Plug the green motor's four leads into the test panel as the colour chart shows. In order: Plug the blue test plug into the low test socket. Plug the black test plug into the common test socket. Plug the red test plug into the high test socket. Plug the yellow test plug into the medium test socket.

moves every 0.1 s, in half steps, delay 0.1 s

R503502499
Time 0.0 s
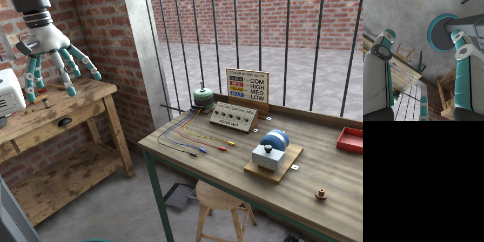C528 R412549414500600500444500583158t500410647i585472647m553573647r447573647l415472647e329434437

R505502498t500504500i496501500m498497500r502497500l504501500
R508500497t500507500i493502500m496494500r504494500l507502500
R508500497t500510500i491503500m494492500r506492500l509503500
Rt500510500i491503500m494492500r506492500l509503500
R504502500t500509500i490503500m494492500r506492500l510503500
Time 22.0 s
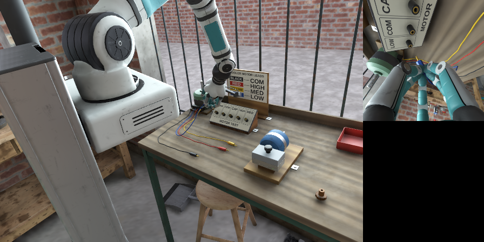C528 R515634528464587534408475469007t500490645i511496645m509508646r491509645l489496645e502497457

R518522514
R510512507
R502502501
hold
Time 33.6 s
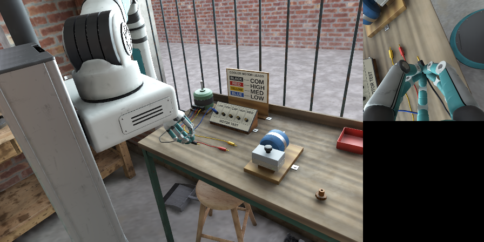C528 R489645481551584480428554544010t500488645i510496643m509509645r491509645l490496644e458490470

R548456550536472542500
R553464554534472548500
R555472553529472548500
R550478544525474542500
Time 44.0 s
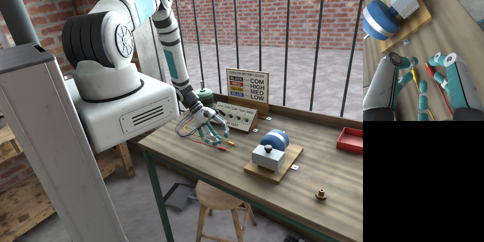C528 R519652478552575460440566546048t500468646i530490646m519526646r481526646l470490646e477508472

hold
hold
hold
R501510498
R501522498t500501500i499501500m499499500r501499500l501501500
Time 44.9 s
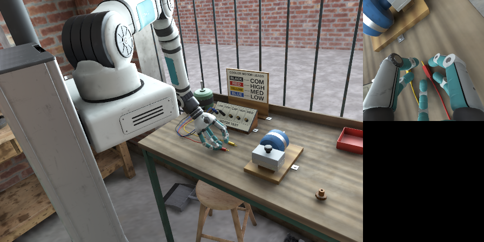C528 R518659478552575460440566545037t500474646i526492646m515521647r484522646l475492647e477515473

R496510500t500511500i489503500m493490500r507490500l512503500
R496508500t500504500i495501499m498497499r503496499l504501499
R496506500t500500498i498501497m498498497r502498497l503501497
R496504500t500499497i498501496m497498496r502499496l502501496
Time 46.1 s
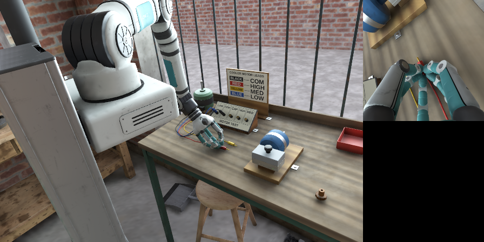C528 R517658480552576461440566546010t500487644i511496643m509509644r491510644l490497643e476513473

R501472498l503501499
hold
hold
R499498497
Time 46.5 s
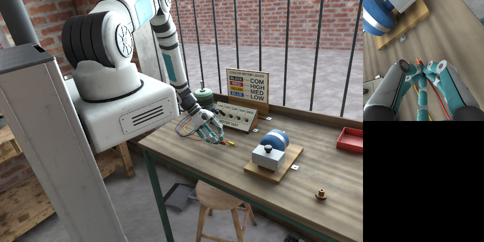C528 R517654480552576461440566546009t500488644i511496643m509509644r491510644l490497644e476510473

hold
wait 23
R503478499509486504500
R506458501518472508500
R511448505528468515500
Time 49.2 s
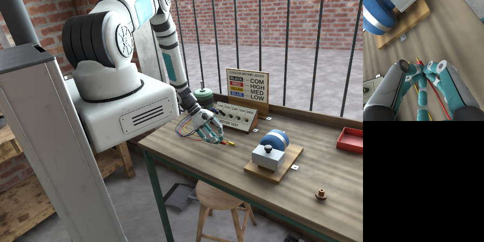C528 R517651480553578468435562544009t500488644i511496643m509509644r491510644l490497644e476502471

R515450511531468523500
R519454517534470532500
R524458524532472541500
R529464528530474542500
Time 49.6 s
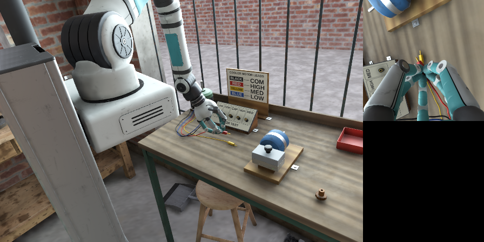C528 R520641485540592500415537538009t500488644i511496643m509509644r491510644l490497644e487483459

R531470529527474543500
R532476527526472540500t500501500i499501500m497498499r504498499l501500500
R535478531529470533500r504499499
R537482536533466530500i498501500m496498498l501500499
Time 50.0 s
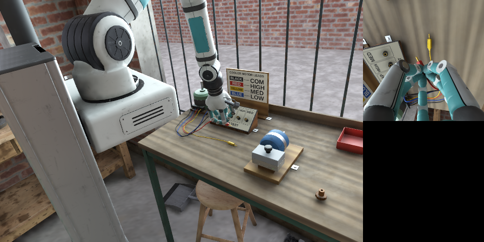C528 R526635492508597523403502523009t500488644i511496643m509509645r491509644l490497644e501479448

R539486539532462527500t500502499i496502498m495496497r505497498l503500498
R541492540524458526500t500503499l504501498
R540494542513454521500
R536502538503454517500i496502498
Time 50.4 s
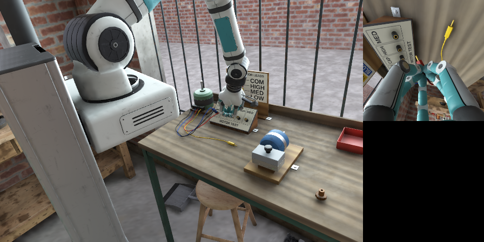C528 R533633502479590539402480492008t500488644i511496644m508509645r491508644l491498643e512488444

R529510533496460509500t500502499i497501499r504498498l502500499
R524518526494470504500i496502498r504497497l503501498
R518520519496486500500t500497502i505499503m501504502r499504502l495498503
R513518510t500500502i502500503l498499503
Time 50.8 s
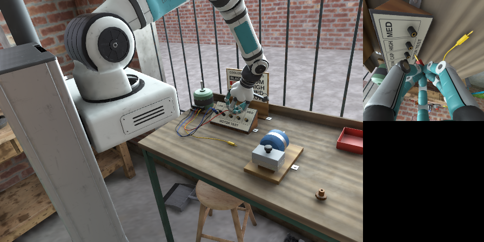C528 R539636508464589528409473468008t500488645i510496644m508509645r492509645l491497644e515501447

R505508504t500499500i502500501m499500500r501500500l498500501
Rt500501500i501500501m501500501r500501501l498500501
Rt500502500i498501500m499498500r502498500l501500500
Rt500503499i497501499m499498499r502498499l503501499
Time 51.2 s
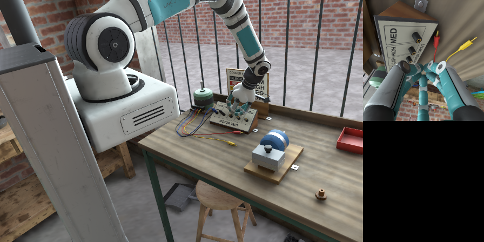C528 R540638510464589528409474468012t500487646i513496646m508511646r491512646l488496646e516503447

Rt500506497i492503496m495494496r505494496l508502496
Rt500507496i491503495m495493495r505493495l509503495
R500500496503506497500t500504498i494502497m497495497r503495497l506502497
R497502488511522490500t500494500i504498499m503503499r497503499l496498499
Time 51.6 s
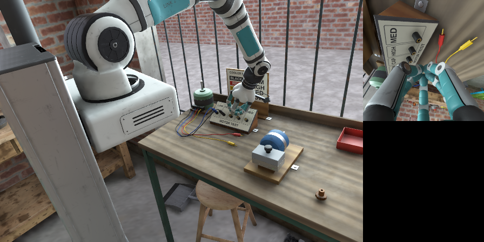C528 R540638510465589529409474468006t500490645i510497645m506509645r494509645l490497645e516502447

R493506482513536480500t500483501i515495501m510513501r491512501l484494501
R491506481504540471500t500480502i519494502m512516502r488516502l480493502
R489508484492538464500t500485501i516495502
R489512486482534457500
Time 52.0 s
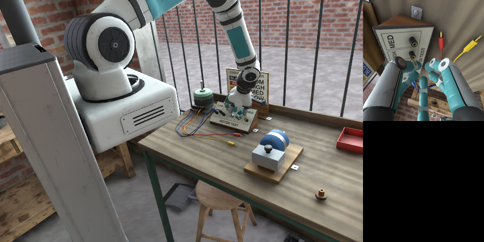C528 R540640507489591539401492492037t500473647i524492646m515521646r485521646l476492646e510492448

R489516486473532453500
R490516487473530448500t500499500
R493516490477528444500
R496520494476526446500
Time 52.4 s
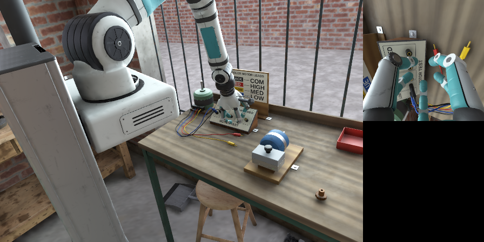C528 R539643504531593520405529513047t500468647i530490647m519525647r481526647l470490647e496492459

R498522495472526450500
R495522496470526460500
R495520496474524471500
R495524496485516485500
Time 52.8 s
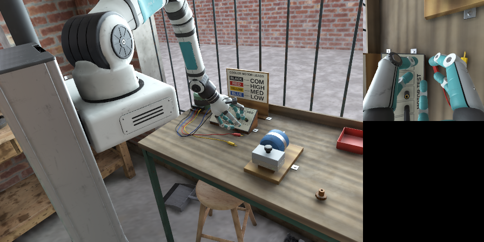C528 R540648502561579493424561520048t500468647i530490647m519525647r481526647l470490647e485507469

R498528495
R500518496
R501504498500500500500
hold
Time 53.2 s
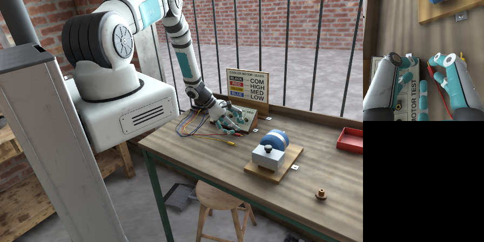C528 R540652501564575486428566521048t500468647i530490647m519525647r481526647l470490647e484512470

R498498499
hold
hold
R502502495504496506500
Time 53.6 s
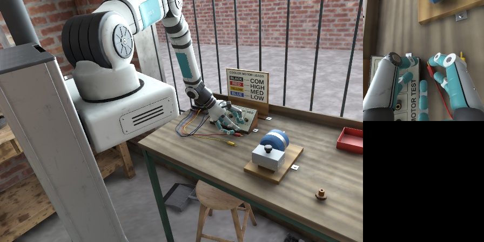C528 R539652502564575486427566521048t500468647i530490647m519525647r481526647l470490647e484512470

R503506493507492514500
R503508493506492516500
R502512496505494513500t500502500i498501500m499498500r501498500l502501500
R496518498t500505500i495502500m496495500r503495500l506502500
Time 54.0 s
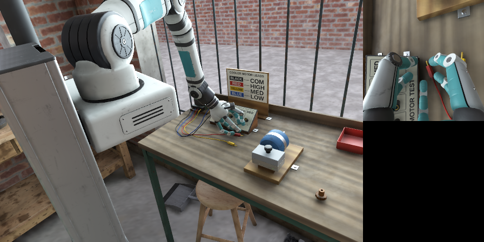C528 R540654501558581492421558520047t500468647i530490647m519525647r481526647l470490647e488510468

R491522500t500508500i492503500m495493500r505493500l509503500
R489518500t500510500i490503500m493491500r507491500l511504500
R492512499t500511500i489503500m493491500r507490500l511504500
R494506499t500512500i488504500m493490500r508490500l511504500
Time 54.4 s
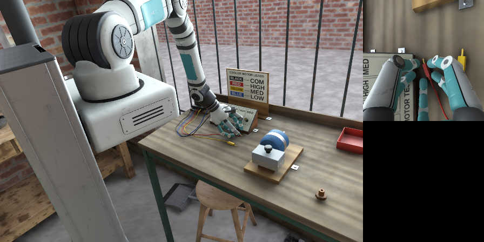C528 R538659501556582493420556519029t500478647i522493647m513518647r487518647l479493647e487514469

R492504499t500505500i494502499m496495499r504495499l506502499
R492502499t500505500i494502499m496495499r504495499l505502499
R495502498t500502498i496501497m496496497r504496497l505501497
Rt500506497i491503495m494492495r507492495l510503495
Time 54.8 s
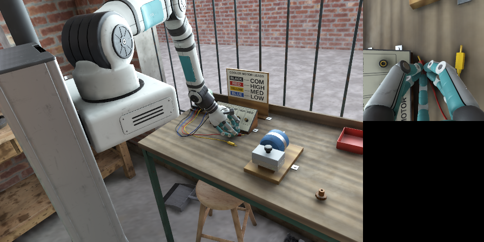C528 R537660502556582493420556519011t500486647i513496647m508511647r491511647l487496647e486514470

R499500497t500506497i491503495m493492495r507492495l510503495
Rt500503499i496502498m496496497r504496497l505502498
R498496499t500501500i497501499m496497498r503497498l503501499
hold
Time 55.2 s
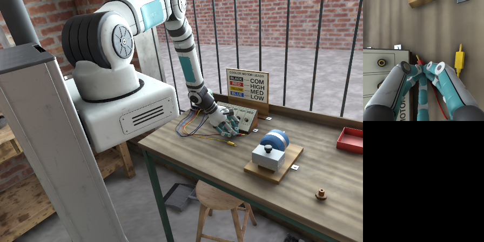C528 R537661502556582493420556519008t500488646i510496645m508509646r492509646l490496646e486515470

R499496497t500500501i501500501m499501500r501501500l499500500
R500496496t500502499i499501499m497498498r503498498l503501498
R500492496t500501500i500500501m499500500r501500500l499500500
R502488496
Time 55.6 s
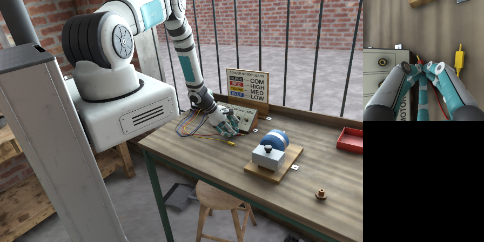C528 R537660502556582493420556519009t500488647i511496646m508510647r492510647l489496646e486514470

R502480496m498499500
R502468496
R503462497l501500500
R502474496
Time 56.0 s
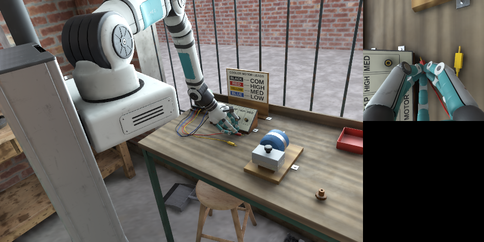C528 R537655502556582493420556519009t500487647i511496647m507510648r492510647l488496646e486508469

hold
Rm500499499
hold
Rt500499500i501500500m501501500r500501500l499500500
R499498497499500497500t500496500i505499500m503504500r498503500l496499500
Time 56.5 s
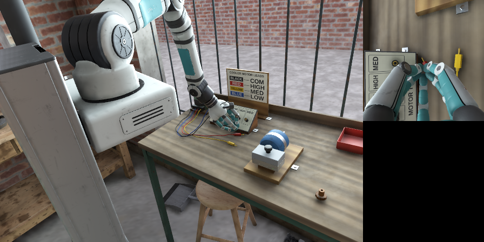C528 R537653502556582493420556519009t500487647i512496647m507510647r492510647l488496647e486508469

R499498497497500492500t500492500i508498500m504506500r496506500l493498500
R499498497497502492500t500490500i510497500m506508500r494508500l490497500
R499498497497502492500t500489500i511496500m507509500r493510500l489496500
R499498497497502492500t500489500i511496500m507510500r493510500l488496500
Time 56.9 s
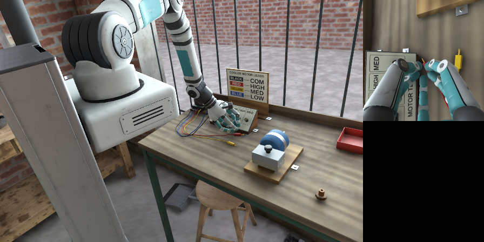C528 R537653502560580491423560519025t500478647i519494647m512516647r488516647l481494646e485510470

R498498499497502492500t500491500i509497500m506508500r494508500l490497500
R501496498496502494500i506498500
R502494496498500495500l497499500
R503494497499500497500
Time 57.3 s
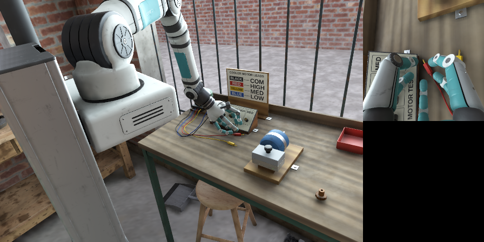C528 R538653502564576488426565518046t500468647i529491647m518525647r482525647l470491646e483511470

R506492496
R508494497
R508496497
R506500496
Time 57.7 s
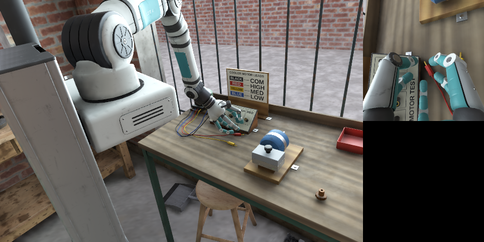C528 R539652502564576488427566518048t500468647i530490647m519526647r481526647l470490646e484511470

R503502497
hold
hold
hold
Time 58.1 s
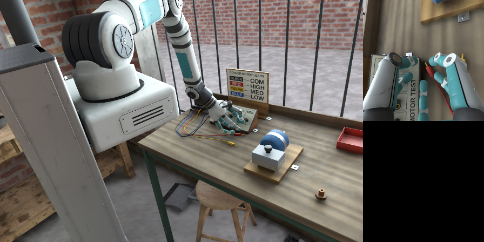C528 R540652502564575488427566518048t500468647i530490647m519526647r481526647l470490646e484512470

R500510496500496500500
R498524495501494498500t500503500i498501500m498498500r501498500l501500500
R495528496t500506500i495502500m496495500r503495500l505501500
R494524499t500509500i491503500m495493500r505493500l508503500
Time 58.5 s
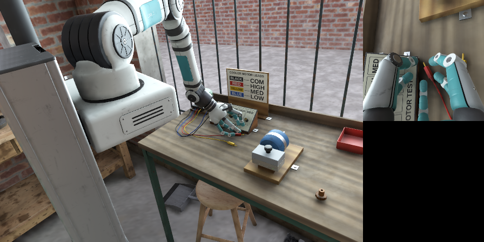C528 R539657501565575489427566516043t500471647i528491647m517524647r482524647l471490646e484516471

R494518499t500511500i489503500m494491500r507491500l510503500
R494514499t500511500i489503500m493491500r507491500l511504500
R494510499t500512500i489504500m493490500r507490500l511504500
R494508499t500506499i494502499m499501499r501500499l505502500
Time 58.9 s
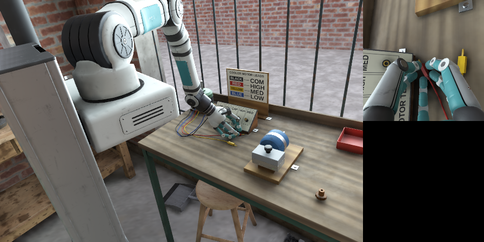C528 R538660502565575489427566516019t500484647i517494647m512513648r488514648l483494647e483519471

R494506499t500504499i494502499r500503499l505502500
R495504498t500503498i496501498m495498498r505497498l503501498
Rt500505497i493502496m493493497r507493497l507502496
R497500497t500506497i492503495m492492497r508492496l508502495
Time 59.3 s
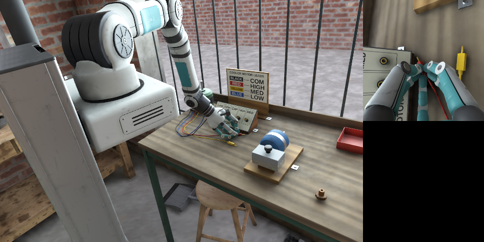C528 R537661502565575489427566516010t500489646i511496646m510510645r491510646l488496646e483520471

R499496497t500502499i496501498m495497498r504497498l503501498
R499492497t500504498i494502496m494495496r506495496l505502497
R499486497i493502496m493494496l506502497
R499478497
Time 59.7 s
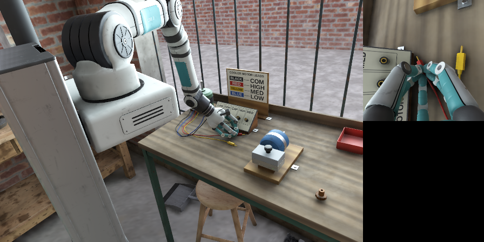C528 R537660502565575489427566516008t500490645i510496645m509509645r491509645l489496645e483519471

R499466497t500504498
R499460497m494495496
R499472497
hold
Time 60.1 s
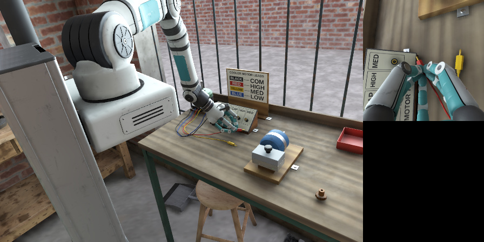C528 R537654502565575490427566516007t500490645i510496645m509508646r491509645l489496645e483513471

hold
hold
R502480496510490511500
R502462496522480525500
R502452495527476538500
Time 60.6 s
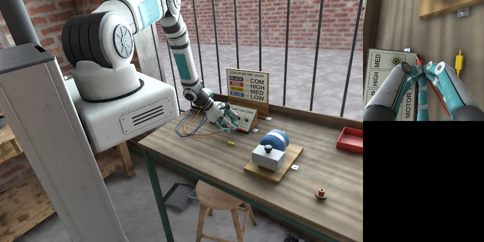C528 R537651502561579497422561515007t500490645i510496645m509508646r491509645l489496645e486504468

R501452494527474547500
R501452494525476553500
R501456492520476555500
R503458497520474553500
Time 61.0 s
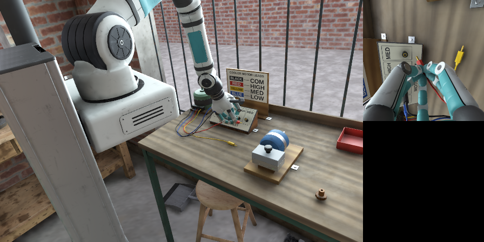C528 R536642502528594521404527508007t500490645i510496645m509508646r491509645l489496645e499487455

R504460502525470548500
R508462512524468544500
R512468516517466540500
R518490519505466533500
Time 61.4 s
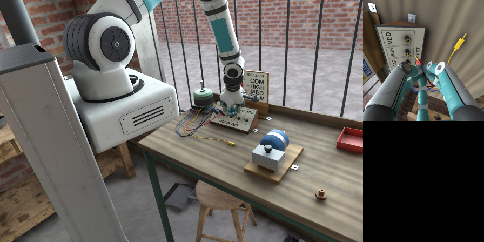C528 R536634504488592537401493487007t500490645i510496645m509508646r491509645l489496645e510487445

R522512521497470523500
R519522517495482511500
R514520513
R507512505
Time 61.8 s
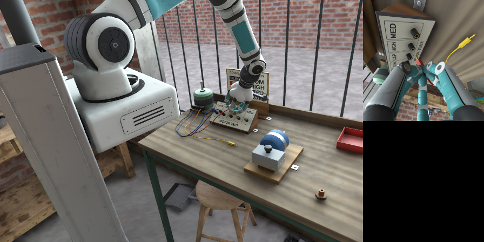C528 R540636509469590532407479470007t500490645i510496645m509508646r491509645l489496645e515499447

hold
hold
hold
R501502503
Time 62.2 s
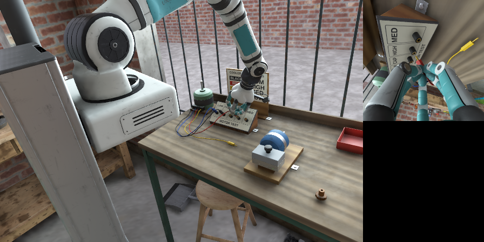C528 R540637509469590532407479470007t500490645i510496645m509508646r491509645l489496645e515499447

R499506506
R500506504
R502504501
R503502499
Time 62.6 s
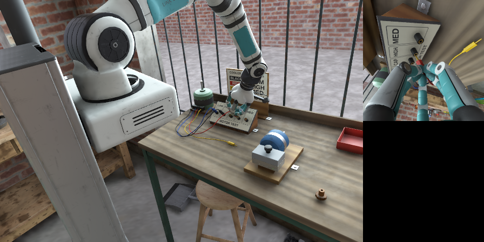C528 R541639511469590532407479470007t500490645i510496645m509508646r491509645l489496645e515502447

R502502501
R502502501
R502502501
hold
